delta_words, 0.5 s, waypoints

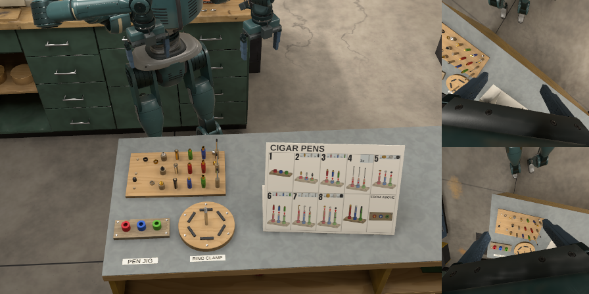R -245 1047 1353, 0 100 0, 89 0 45, 110. L 115 1066 1410, 0 100 0, 89 0 46, 110. Base. Camera 1441, -1 74 68, 100 1 0

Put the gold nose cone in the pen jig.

R right 0 L right 0 B506492534
